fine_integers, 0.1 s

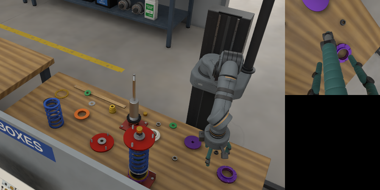R 529 191 110, -23 3 -97, -97 11 23, 92. Base. Camera 1413 295 1159, -67 -36 -65, -49 87 2
52909,19135,11017,19857,-22181,-2586,9173,0,0,0

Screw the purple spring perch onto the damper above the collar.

53467,24213,9017,21720,-20354,-2353,9175,1,2,-3
